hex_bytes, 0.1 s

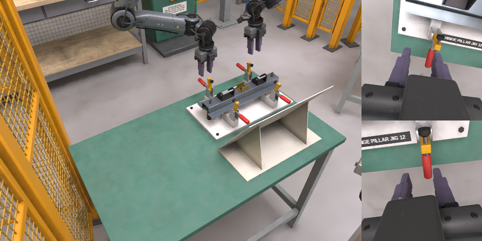R 97 822 1191, 0 100 0, -81 0 -58, 39. L 340 774 1296, 9 99 -10, -84 2 -54, 38. Base. Camera 986, -2 69 72, 100 2 0

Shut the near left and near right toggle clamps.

7BE82A8B47FF7FD83A96F72D8708FB7F878D80B97C800800800
